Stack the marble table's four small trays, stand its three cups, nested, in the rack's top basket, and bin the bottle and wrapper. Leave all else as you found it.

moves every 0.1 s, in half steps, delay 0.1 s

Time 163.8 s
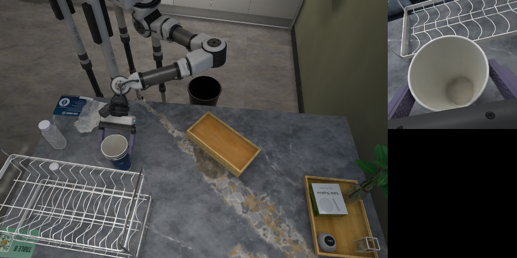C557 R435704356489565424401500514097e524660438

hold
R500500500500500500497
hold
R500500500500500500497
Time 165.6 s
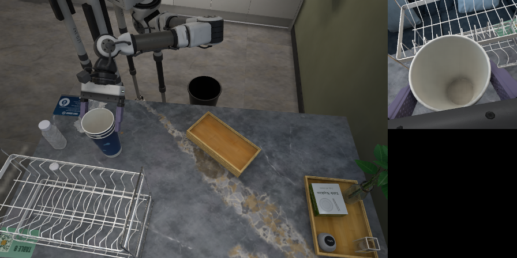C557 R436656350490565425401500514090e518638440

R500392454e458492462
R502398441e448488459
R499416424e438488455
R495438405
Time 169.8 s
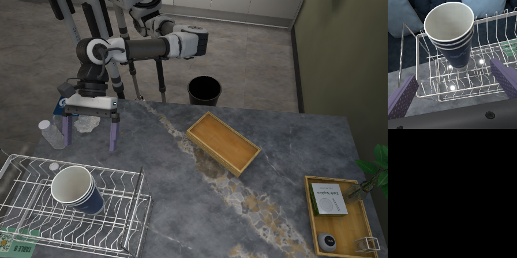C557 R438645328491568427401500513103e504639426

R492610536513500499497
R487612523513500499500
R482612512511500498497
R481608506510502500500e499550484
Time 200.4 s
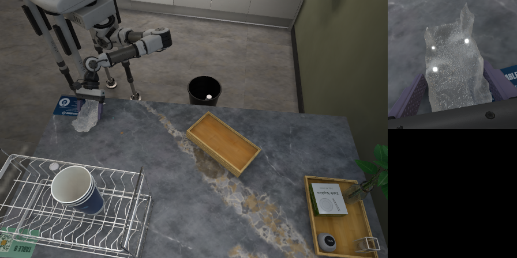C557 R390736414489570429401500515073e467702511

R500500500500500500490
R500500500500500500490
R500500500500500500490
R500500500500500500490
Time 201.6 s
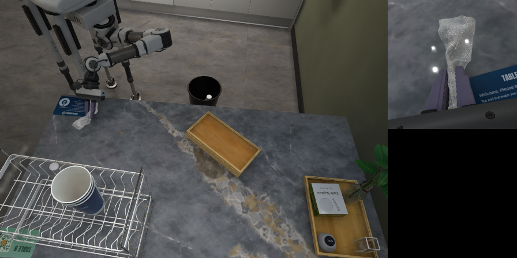C557 R390736414489570429401500515007e467702511

hold
hold
hold
hold
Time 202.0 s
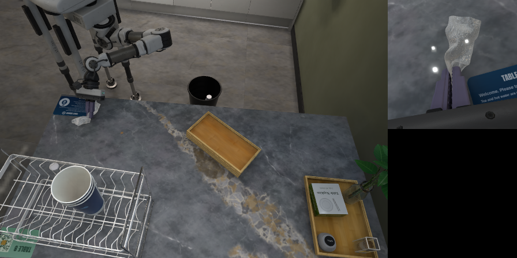C557 R390736414489570429401500515002e467702511

hold
hold
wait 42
R501492498
R500474500
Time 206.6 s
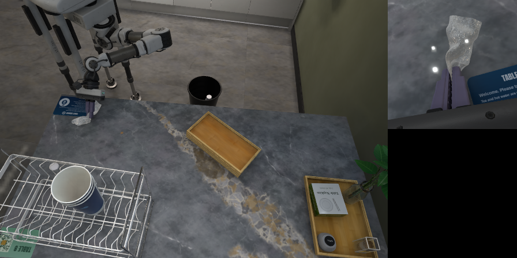C557 R390736414489570429401500515002e467702511

R503452502502494501500
R511432505504488501500
R523426513506478499500e487466501
R536434525508470498500e492486494
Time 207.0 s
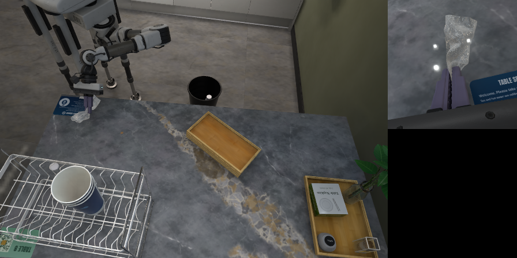C557 R392725415493571430400500509002e466698512

R550450537510464500500e500508493
R564462549512462501500e507502515
R573478563509460501500e512490542
R583490574509460501500e519486567
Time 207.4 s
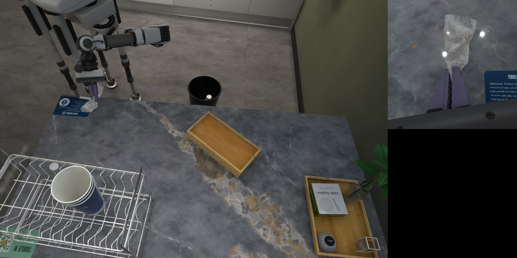C557 R403715423510576435401500485002e466697512

R588502580509462501500e524496578
R590510581506466502500
R587518582504468501500
R586524584506468502500e518506600
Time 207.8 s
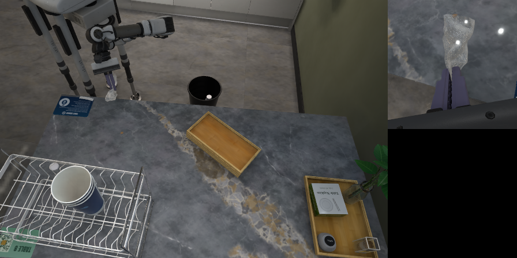C557 R420716439525578443408500460002e470696527

R583528584506468502500e513508601
R584532582503470502500
R581536583503472502500
R580536582503474502500
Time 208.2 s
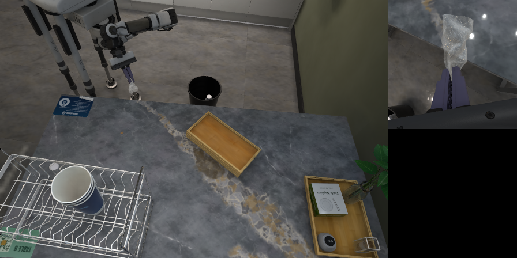C557 R437722456535580451419499441002e473699548

R578538581504474501500
R578540581503474502500
R577542582503474502500e478530602
R575544581502474501500e465516607
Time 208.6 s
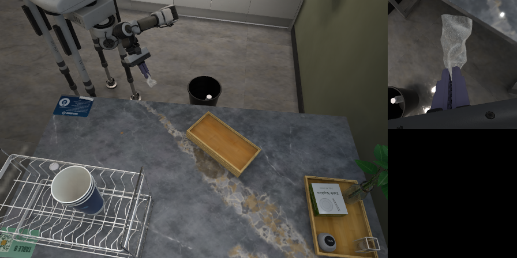C557 R453730473541582460431499428002e473707568

R574546580503474499500
R575548581502474501500
R574550580502474501500
R571552581502474501500
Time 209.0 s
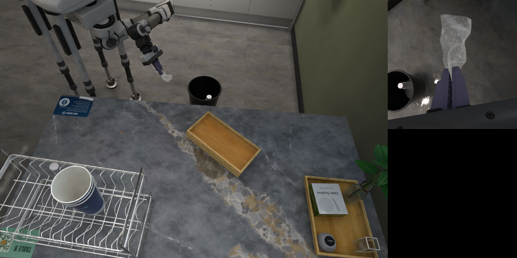C557 R468739489547582469445500416002e466714589

R569554579502474501500
R569554579502474501500
R569556579502476501500
R567558578502476501500
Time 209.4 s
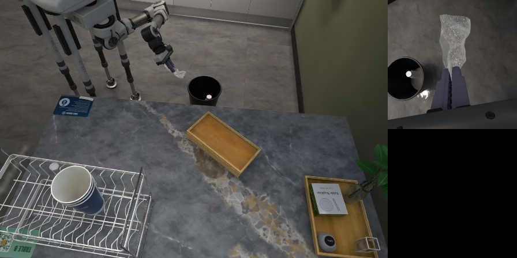C557 R483750505551583478461500408002e457723603

R567560578502474501500
R565560579502474501500
R563562578502474501500
R561564576500474500500
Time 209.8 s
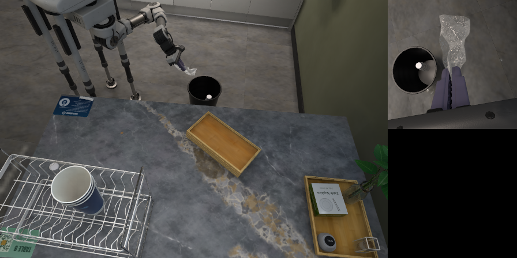C557 R496762521553584488478500403002e448732613

R560568575500472500500
R557568576499472502500
R555570575501472503500
R555572575502472501500
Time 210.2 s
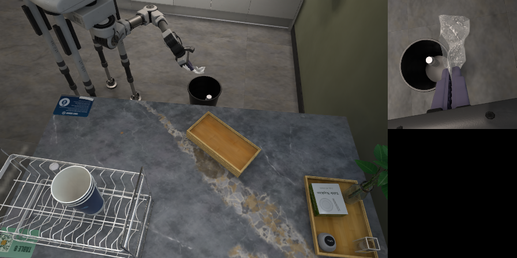C557 R508776536553585498497500400002e441739618

R552576572502472501500
R549578570500472500500
R546582571500470500500
R543584568500470500500
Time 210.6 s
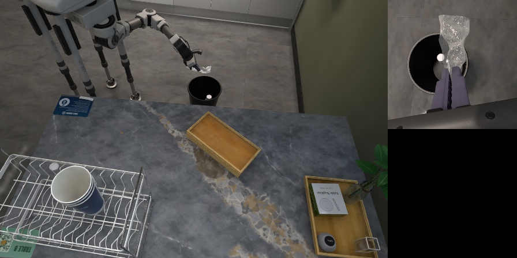C557 R519792551552585509517500401002e437746619

R539588566500468500500
R534590563499468502500
R528596558499466502500
R520598552500464500500
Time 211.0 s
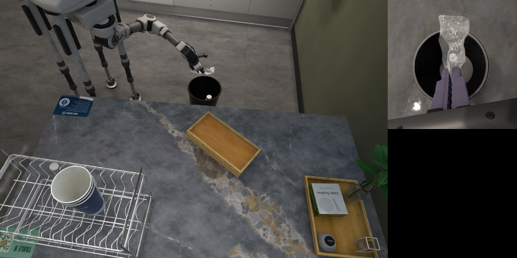C557 R527810564547586520538500408002e436755618

R513598545502464501500
R507590539499468502500
R504576529499474502500
R501556523500480500500
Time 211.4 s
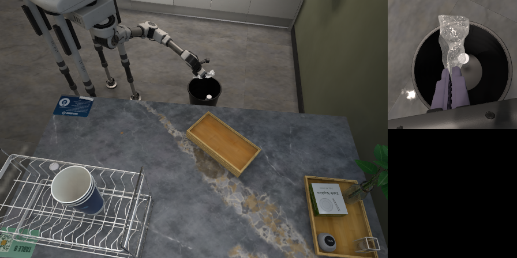C557 R530830573540587530559500419002e436765613

R501532513500488500500
R500512507
R500502500
hold
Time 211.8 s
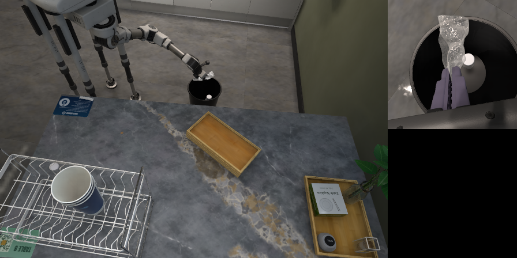C557 R530836576538587533565500424002e437769610

hold
R501514498
R501530498
R502552501
R502564501
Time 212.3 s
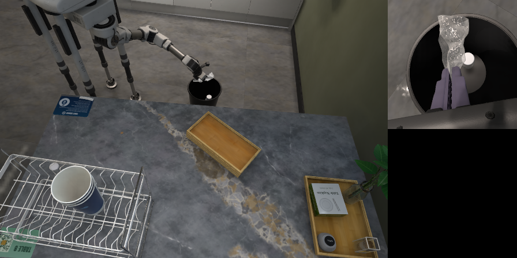C557 R530840575538587532565500424002e437770610

R502576501
R501580498
R500582500
R500582500
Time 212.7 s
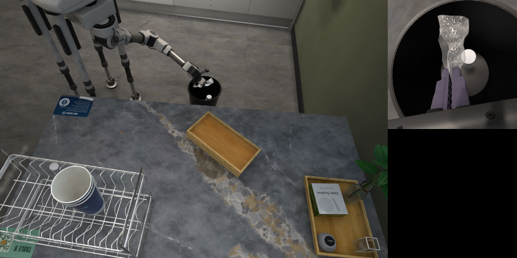C557 R530855575538587532565500424002e437776606

R500578500e516510477
R499570502e521502480
R501552503
R500536500500500500540
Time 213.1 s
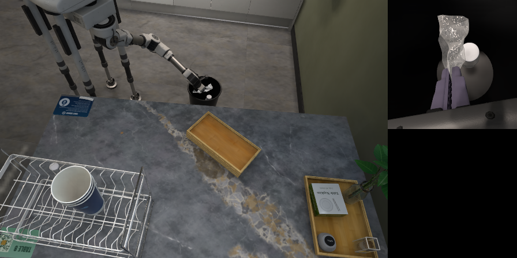C557 R530871576538587532565500424002e439779600

R500518500500500500540
R498508499500500500540
R500500500500500500540
R500500500500500500540
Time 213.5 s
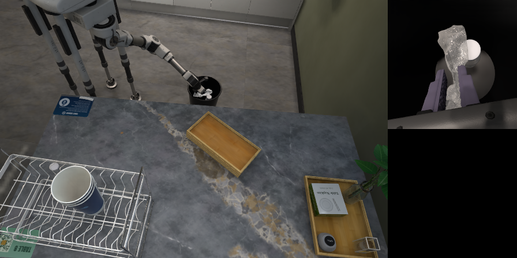C557 R530874575538587533565500424025e440781598

R500498500500500500534
R500500500
hold
hold
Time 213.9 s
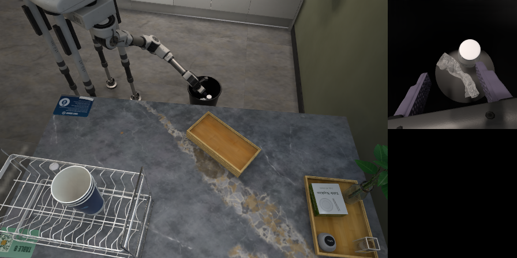C557 R530874576538587533565500424066e440781598

hold
R498482499
R497462498
R495442497
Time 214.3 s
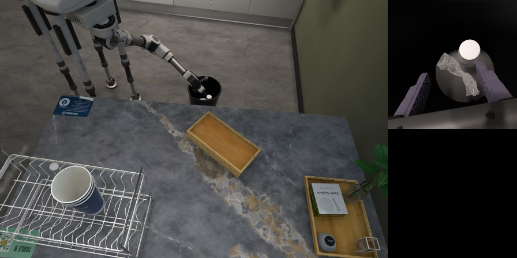C557 R530872575538587533565500424066e440781599

R495432494
R493416493
R490404490
R490402490
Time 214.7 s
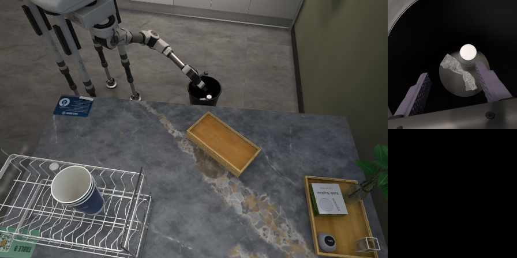C557 R529857574538587532565500424066e438776605

R490410490
R491432492
R495452494
R499476497
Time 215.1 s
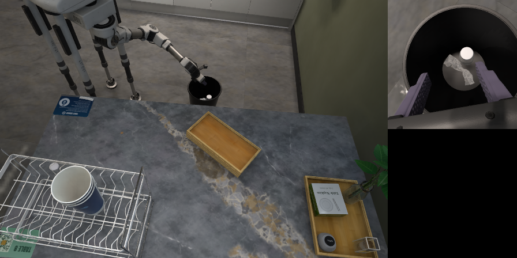C557 R526840572538587532565500424066e437769610

hold
hold
R498502499
hold
hold
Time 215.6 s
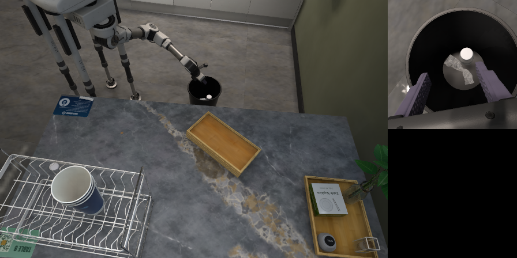C557 R527838572538587533565500424066e437767611

hold
hold
hold
hold
